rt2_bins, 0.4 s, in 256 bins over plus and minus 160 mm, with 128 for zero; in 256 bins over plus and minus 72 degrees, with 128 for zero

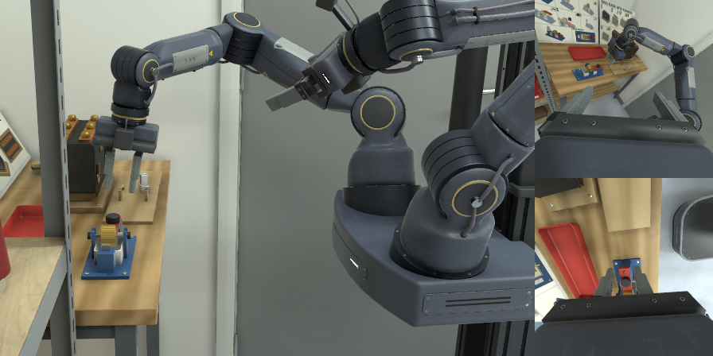R 584 -136 107, 15 3 -99, -98 15 -14, 35. L 318 144 354, 47 -76 -45, -66 -64 40, 110. Base. Camera 569 1213 551, -18 -93 -30, -98 18 3

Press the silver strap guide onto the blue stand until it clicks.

0 110 68 122 110 108 189 160 128 128 128 128 128 128 0 128 128 128
